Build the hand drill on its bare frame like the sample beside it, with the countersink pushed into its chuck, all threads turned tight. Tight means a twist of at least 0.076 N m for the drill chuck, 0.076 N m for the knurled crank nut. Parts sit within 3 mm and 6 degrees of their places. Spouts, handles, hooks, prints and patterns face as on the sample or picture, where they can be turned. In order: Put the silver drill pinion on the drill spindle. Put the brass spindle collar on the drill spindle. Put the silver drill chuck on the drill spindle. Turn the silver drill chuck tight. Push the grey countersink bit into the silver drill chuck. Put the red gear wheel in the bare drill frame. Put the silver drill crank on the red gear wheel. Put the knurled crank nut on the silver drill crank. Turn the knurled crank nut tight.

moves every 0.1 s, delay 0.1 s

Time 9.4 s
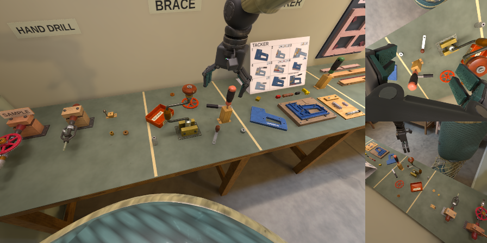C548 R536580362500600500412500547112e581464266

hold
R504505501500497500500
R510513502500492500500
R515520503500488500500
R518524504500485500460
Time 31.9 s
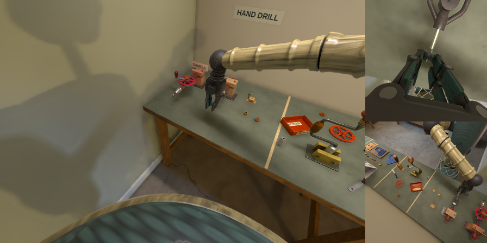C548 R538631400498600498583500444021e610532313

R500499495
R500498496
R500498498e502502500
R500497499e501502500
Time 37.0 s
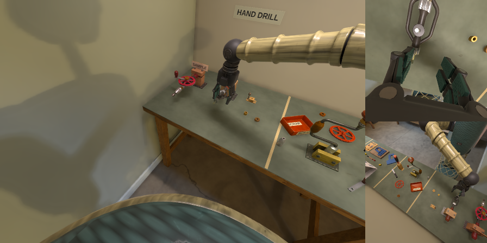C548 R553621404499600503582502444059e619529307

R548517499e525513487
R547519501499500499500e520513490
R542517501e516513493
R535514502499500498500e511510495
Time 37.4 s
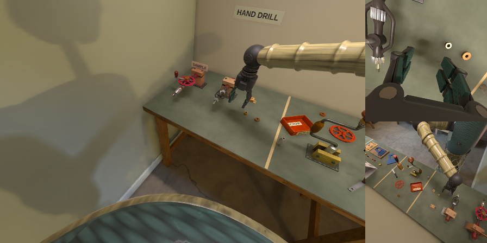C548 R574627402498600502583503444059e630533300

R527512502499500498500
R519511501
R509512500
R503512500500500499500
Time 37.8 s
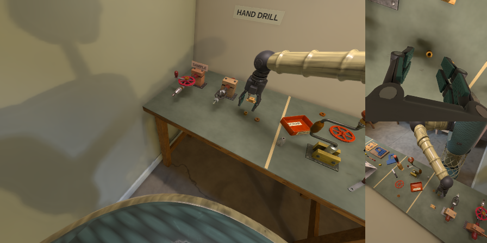C548 R587633403499600500583501444059e634537299

R500507500
hold
R499499500500500500500
hold
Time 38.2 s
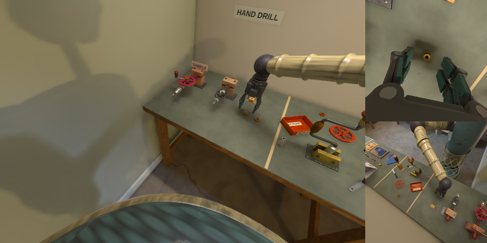C548 R588636403500600500583500444059e634539299

hold
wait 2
R499499500
hold
hold
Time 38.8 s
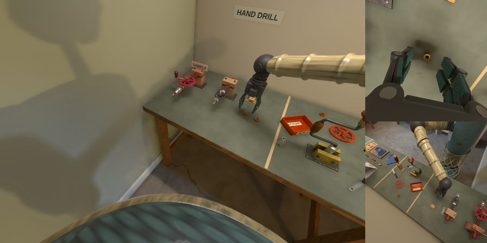C548 R587636403500600500583500444059e634539299

hold
R501511500500500500478
R502522500
R502525500e502516504
R501521500
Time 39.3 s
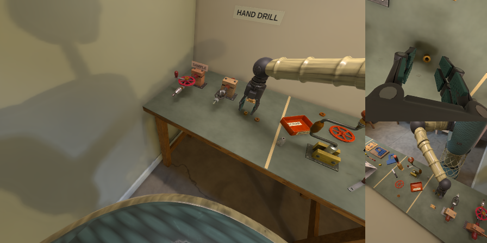C548 R588641403500600500583500444041e634541300

R500512500
R499503500
hold
R500500499500500500462
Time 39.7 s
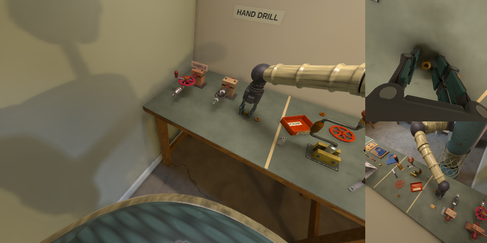C548 R588647403500600500583500444037e634544301

hold
hold
hold
hold
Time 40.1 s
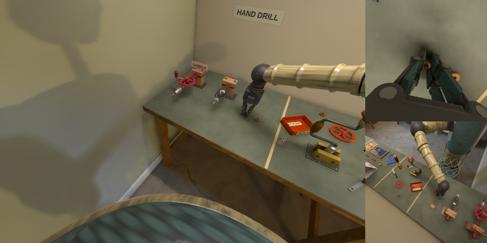C548 R588647403500600500583500444013e634544301

hold
R499493500502500499500
R497488500504500497500
R491487497509500494500
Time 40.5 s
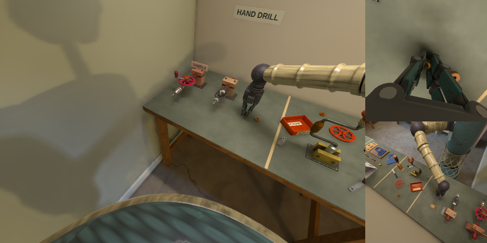C548 R588646403500600501583500444012e634543301

R484490494513500491500
R479492492515500490500e490469495
R477493491515500490500e487470497
R477493490516500490500e481469500
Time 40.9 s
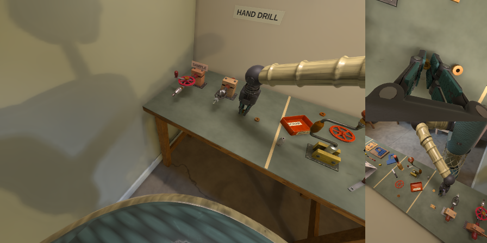C548 R582641401513597519583500444012e631531299

R476492490516500490500e477470502
R475492489515500490500e474475505
R475492489515500490500e472479508
R474491490515500490500e472484510
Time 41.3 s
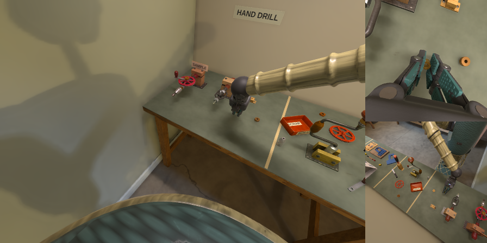C548 R572638396527587541583501444012e622519300

R473491490515500490500e469489513
R473492490515500489500e468493515
R474493491515500489500
R474493493516501490500
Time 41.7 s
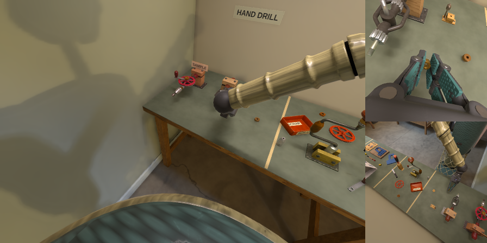C548 R560635392539570560583501445012e609513305

R473494495516501490500e459503521
R472496497515500489500e456508523
R473498500515500489500e453511523
R474499502515501489500e450514523
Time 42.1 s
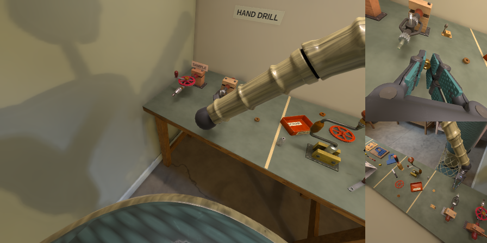C548 R548632389548547574583501445012e591514313

R475501503515501489500e450518522
R478501505515501489500e453520519
R481502506514500490500e457521516
R487502507511500492500e467518512
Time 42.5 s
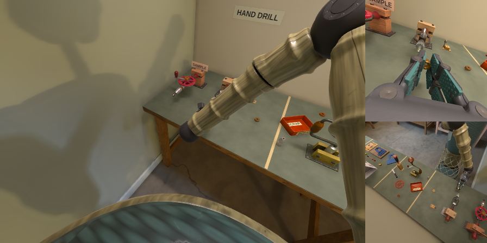C548 R537632391555521581583500444012e570521322

R493501507509500494500e477513508
R500500508505500496500e488508504
R505500509502500498500e498504502
R508500510
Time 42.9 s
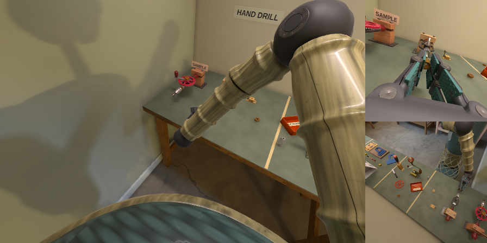C548 R534633394556504583583500444012e560527326

R507500510
R504499506
hold
hold
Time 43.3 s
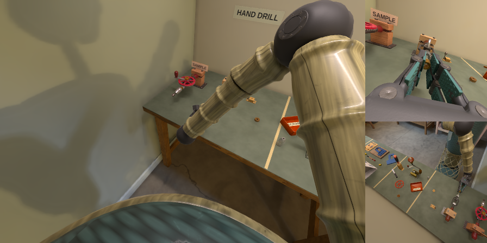C548 R536633398556504583583500444012e560527326

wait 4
R500501500
hold
hold
hold
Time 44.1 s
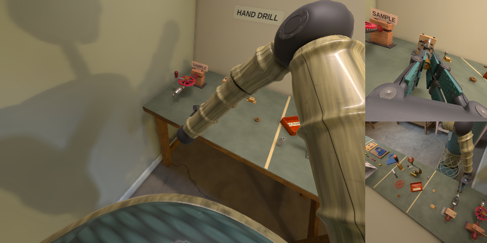C548 R537633398556504583583500444012e560527326

R501500501
R502501503501501500500
R503501504
R503500504
R503499505
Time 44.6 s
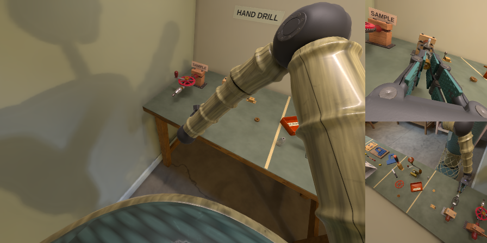C548 R537634399557503582582500443012e560528327

R503499505e504501500
R502500503
hold
hold
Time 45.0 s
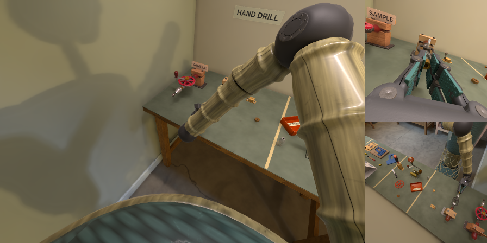C548 R539633401557503582582500443012e561528327

hold
R501498502
R503497504
R503497504
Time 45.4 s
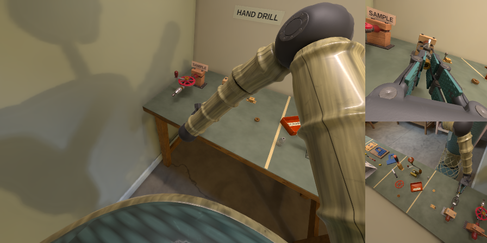C548 R539633401557503582582500443012e561528327

R504498505
R505498507502500498500
R505499508503500498500
R505500508503500498500e501506502
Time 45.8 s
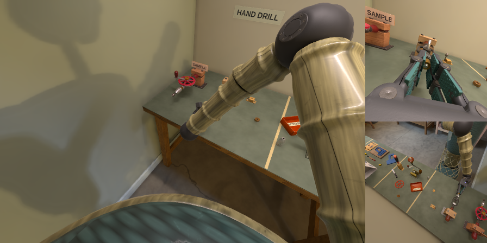C548 R541633404557502582582500443012e561528327

R505500506
R503500504
hold
hold
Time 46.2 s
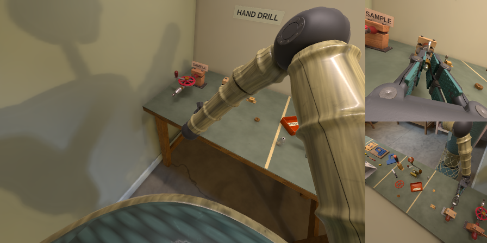C548 R542633406557500582582500443012e562530327

R502500503501500500521
hold
hold
hold
hold
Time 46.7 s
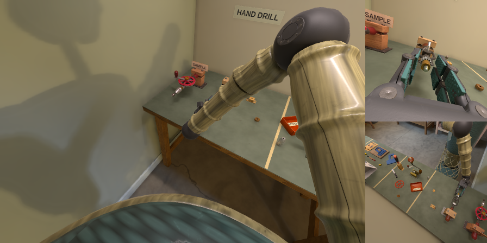C548 R542633406557499582582500443033e562530327

R499500499
R496500494499500500500
R490500485
R490499476496500502500e504490496
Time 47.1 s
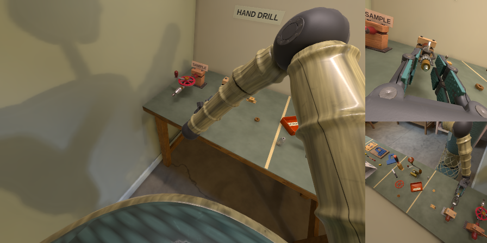C548 R542633405557499582582500443034e561530327

R496497472491500506500e518482491
R506494472488501508500e529477487
R514493473486501509500e538473482
R520493476484501510500e545471478
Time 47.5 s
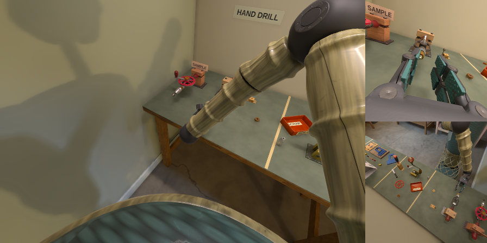C548 R540632394556513582582500443034e567523324

R524493477484501510500e549472474
R528493479484501510532e551475471
R530494480484500510500e552477468
R531494481484500511500e552479465
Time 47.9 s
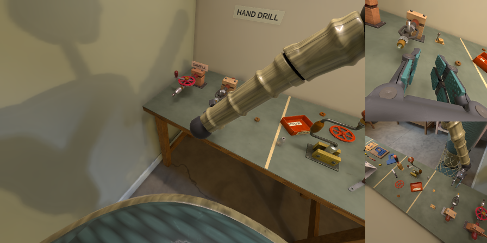C548 R550629384553540575582498442034e588511313

R533495481484501511500e551483463
R535497481484501510500e550487462
R537498481484500510500e548489460
R538498481485500511500e546492458
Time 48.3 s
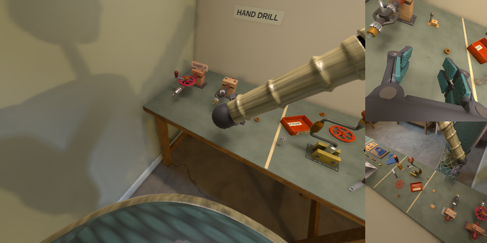C548 R564627375546564562582497443066e610504297

R538498482485501511500e543494458
R539499482484501511500e540498459
R540499483485500511500e538501460
R540500482485500511500e537505462
